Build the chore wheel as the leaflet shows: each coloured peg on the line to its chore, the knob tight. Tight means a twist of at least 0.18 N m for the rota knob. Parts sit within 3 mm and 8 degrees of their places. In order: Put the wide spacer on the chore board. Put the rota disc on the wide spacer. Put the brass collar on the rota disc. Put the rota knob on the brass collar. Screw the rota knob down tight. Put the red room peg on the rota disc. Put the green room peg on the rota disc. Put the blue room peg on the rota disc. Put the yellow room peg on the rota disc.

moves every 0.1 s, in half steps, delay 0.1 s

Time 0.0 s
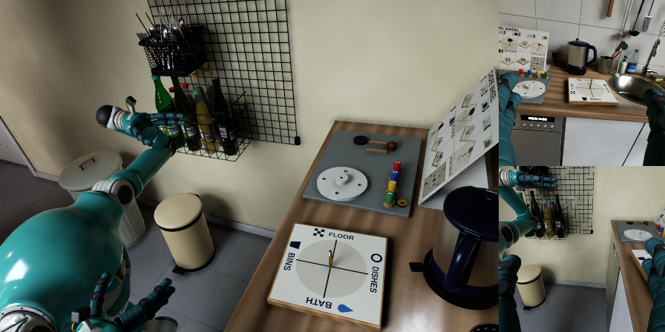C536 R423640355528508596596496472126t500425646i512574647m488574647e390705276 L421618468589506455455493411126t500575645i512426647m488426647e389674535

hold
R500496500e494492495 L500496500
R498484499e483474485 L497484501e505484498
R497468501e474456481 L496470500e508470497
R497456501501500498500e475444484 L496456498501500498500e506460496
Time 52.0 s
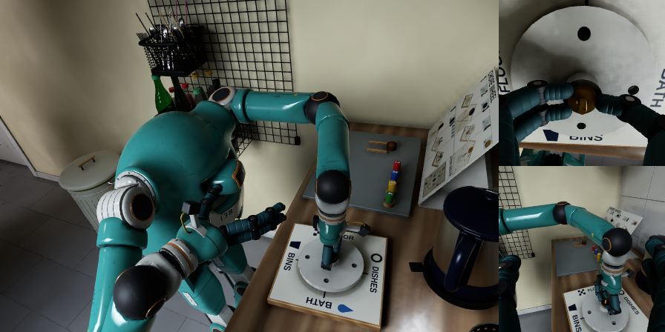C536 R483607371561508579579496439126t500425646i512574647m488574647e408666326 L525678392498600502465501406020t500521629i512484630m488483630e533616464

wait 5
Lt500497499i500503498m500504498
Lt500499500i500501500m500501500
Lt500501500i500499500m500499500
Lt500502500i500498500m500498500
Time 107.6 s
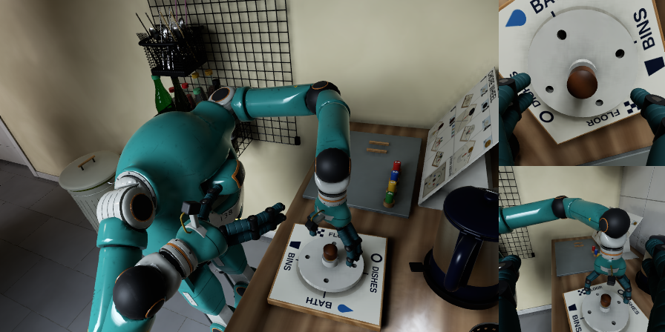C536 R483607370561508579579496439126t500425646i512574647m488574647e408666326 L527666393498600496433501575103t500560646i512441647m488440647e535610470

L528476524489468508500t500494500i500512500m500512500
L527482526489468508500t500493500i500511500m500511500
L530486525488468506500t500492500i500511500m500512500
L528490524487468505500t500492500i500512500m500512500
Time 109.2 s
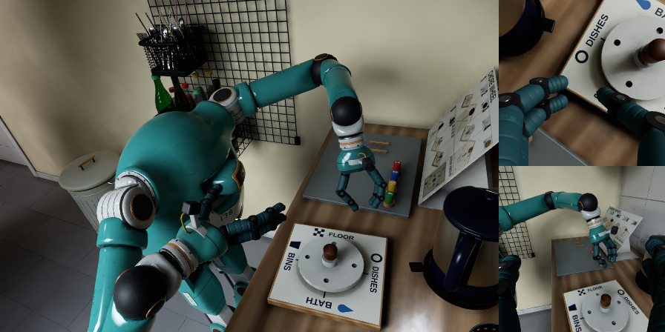C536 R483607370561508579579496439126t500425646i512574647m488574647e408666326 L551656413514589457402507483025t500522644i512480645m488480645e542608513

L526498524487468494500t500507502
L527496526488468492500
L529496527490468493500
L531496528491468491500
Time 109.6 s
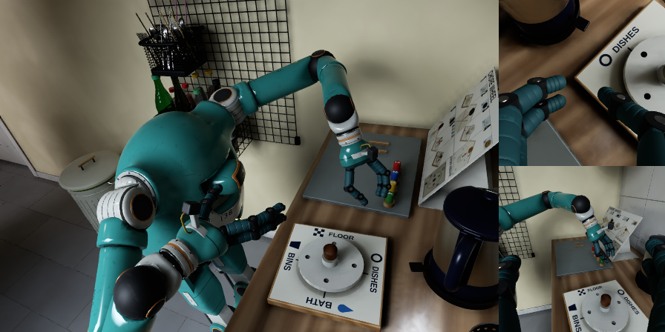C536 R483607370561508579579496439126t500425646i512574647m488574647e408666326 L557655419529584455410509458033t500526645i512475646m488475646e541607520

L535496530491468491500
L534494532491470491500
L531494528494476493500
L525496521498484495500
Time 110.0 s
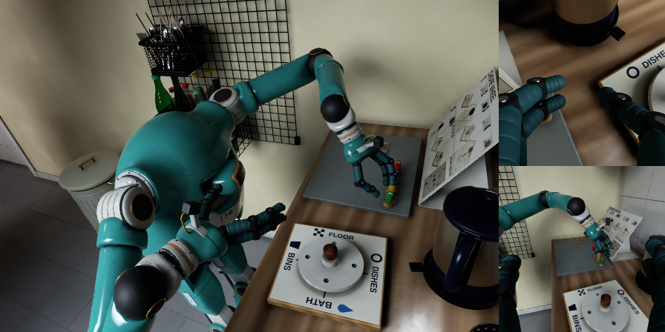C536 R483607370561508579579496439126t500425646i512574647m488574647e408666326 L565654426545578457423510437034t500526645i512475646m488475646e540607525

L515498511499492497500
Le497492501
hold
hold
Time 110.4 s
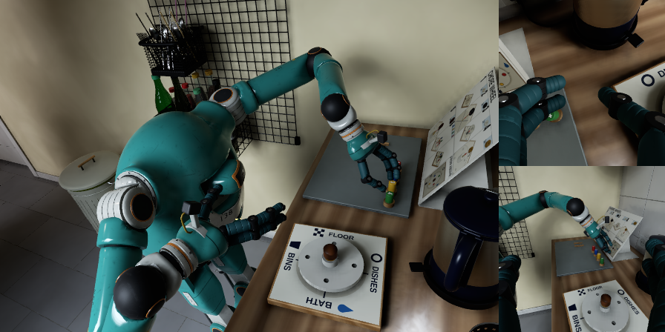C536 R483607370561508579579496439126t500425646i512574647m488574647e408666326 L568653429550577460428511431034t500526645i512475646m488475646e539607527

B499500500
B490500500
B475500500
B463500500
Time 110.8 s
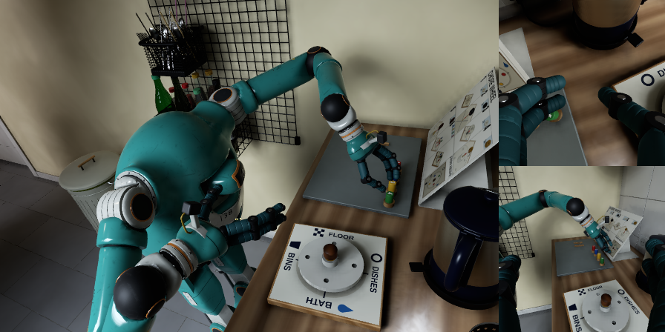C536 R483607371561508579579496439126t500425646i512574647m488574647e406666327 L568654429550577460428511432034t500526645i512475646m488475646e538606527

B461500500
B469500500
B485500500
hold
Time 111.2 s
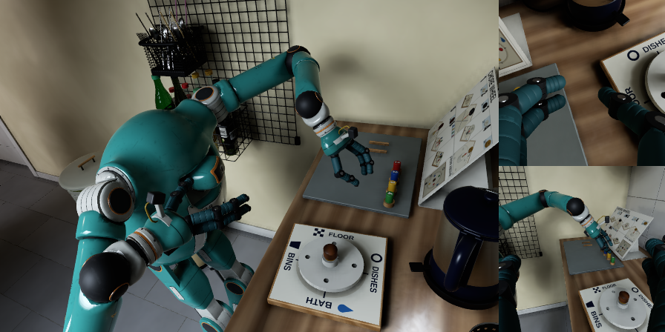C536 R466607379561508579579495439126t500425646i512574647m488574647e392666333 L552652436551576460428511432034t500526645i512475646m488475646e524606534

hold
hold
hold
hold
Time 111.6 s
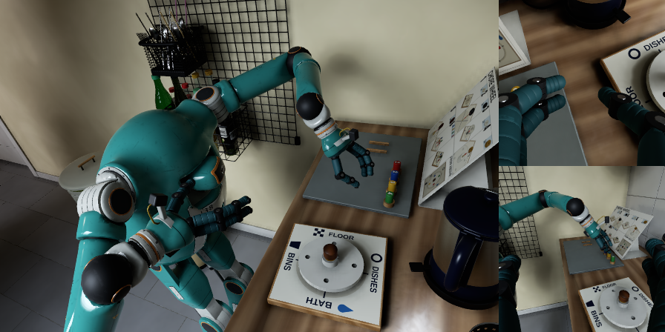C536 R468607378561508579579496439126t500425646i512574647m488574647e392666334 L553653436550577460428511432034t500526645i512475646m488475646e524606534

hold
hold
L513496515498498499500
L526492534496498498500
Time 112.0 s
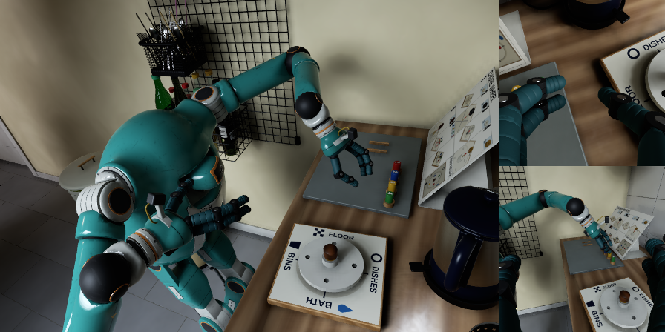C536 R468607378561508579579496439126t500425646i512574647m488574647e392666334 L553653436550577460428511432034t500526645i512475646m488475646e523606534

L542494556495496497500
L556496569490492498500
L563500577488490497500
L564506579487490494500
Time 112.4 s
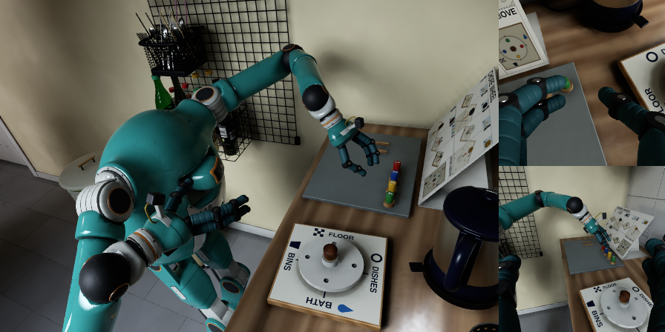C536 R467607378561508579579496439126t500425646i512574647m488574647e392666334 L561652447553574458431509428034t500526645i512475646m488475646e520607545

L563518581487490494500
L561528577486488493500e466504553
L556542573486488493500e470508544
L554552568488490492500
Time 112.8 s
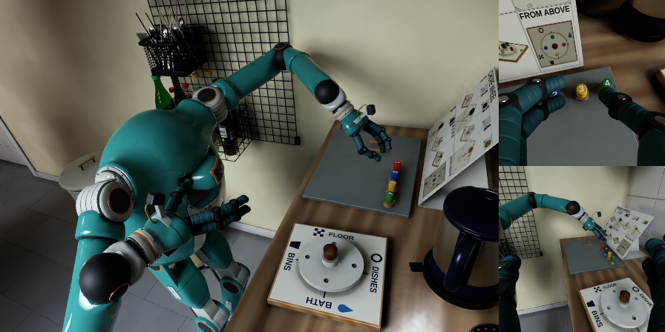C536 R467607378561508579579496439126t500425646i512574647m488574647e392666334 L576655465559567456437505422034t500526645i512475646m488475646e512609559

L551562564490490493500
L545562559491492496500
L533554542493494497500
L520540527
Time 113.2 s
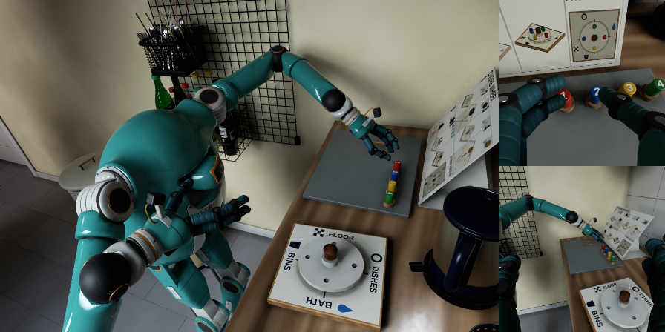C536 R467607378561508579579496439126t500425646i512574647m488574647e392666334 L587668479565561455443501418034t500526645i512475646m488475646e508614565

L508520511
L503506504
hold
hold
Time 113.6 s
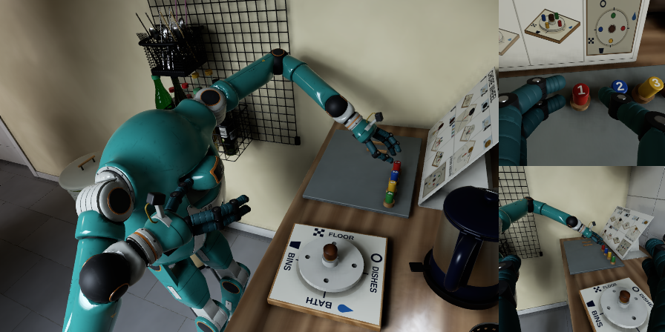C536 R467607378561508579579496439126t500425646i512574647m488574647e392666334 L590673482567559455444500417034t500526645i512475646m488475646e508616566

L504514497
L507526494499500497500
L511532492
L512528493
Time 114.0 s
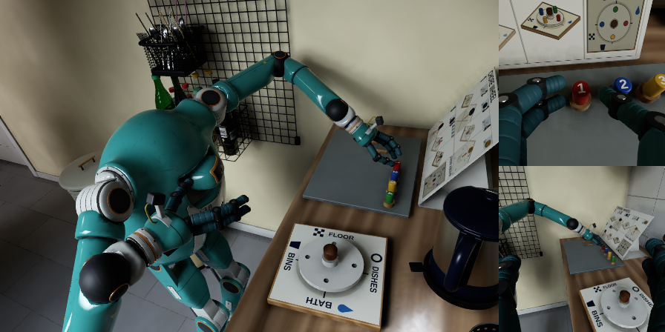C536 R467607378561508579579496439126t500425646i512574647m488574647e392666334 L591677482567559455444500417034t500526645i512475646m488475646e509618565

L510522494
L506516496
L504508497
hold
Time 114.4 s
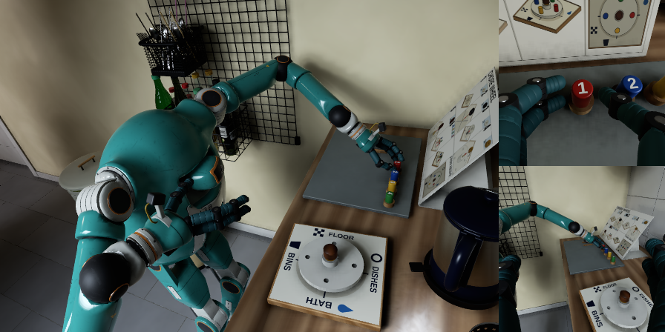C536 R467607378561508579579496439126t500425646i512574647m488574647e392666334 L593681480567559455444500417034t500526645i512475646m488475646e511622563

L500500500
hold
Lt500496500i500503500m500503500
Li500504500m500504500
Lt500495500i500504500m500504500
Lt500495500i500504500m500504500
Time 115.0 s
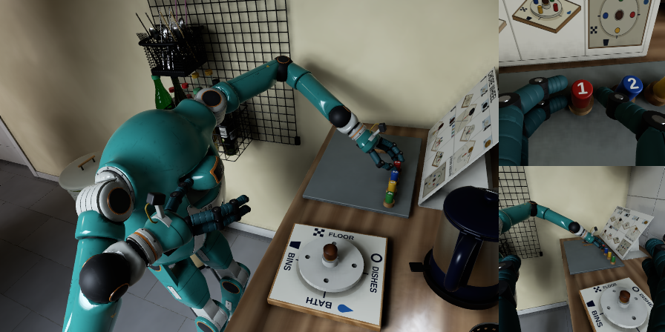C536 R467607378561508579579496439126t500425646i512574647m488574647e392666334 L593681480567558455444500417028t500523645i512478646m488478646e511622563

Lt500496500i500504500m500504500
Lt500496500i500504500m500504500
Lt500496500i500504500m500504500
Lt500495500i500504500m500504500
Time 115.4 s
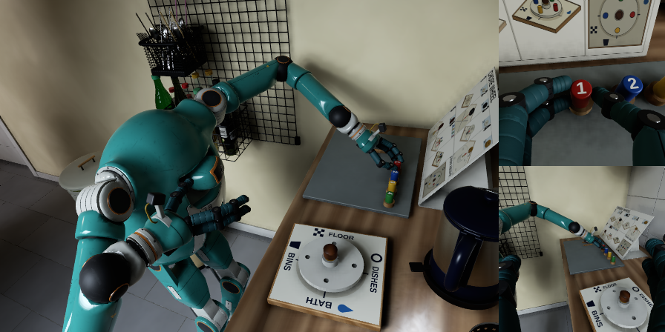C536 R467607378561508579579496439126t500425646i512574647m488574647e392666334 L593681480567558455444500417020t500518645i512482646m488482646e511622563

Lt500499500i500501500m500501500
Lt500496498i500502499m500502499
Lt500493497i500505498m500505498
hold
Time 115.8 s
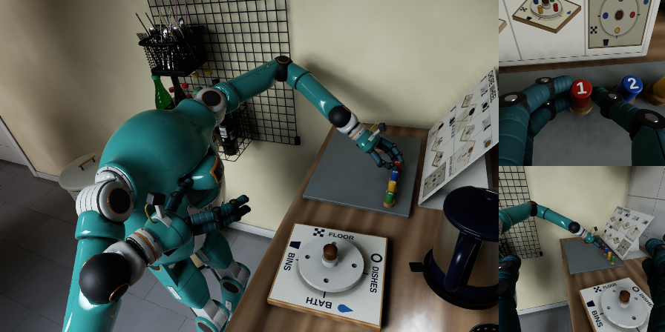C536 R467607378561508579579496439126t500425646i512574647m488574647e392666334 L593681480567558455444500417017t500517645i512483647m488483646e511622563

Lt500493497i500506498m500506498
hold
L500498500
L500486500t500493498
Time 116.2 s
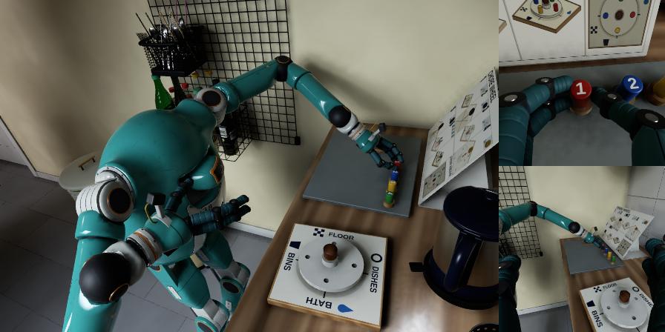C536 R467607378561508579579496439126t500425646i512574647m488574647e392666334 L593681480567558455444500417016t500516645i512483646m488483646e511622563

L500468500
L497444496500504500500
L494426490500510500500e489450504
L483418474500514500500e490452502
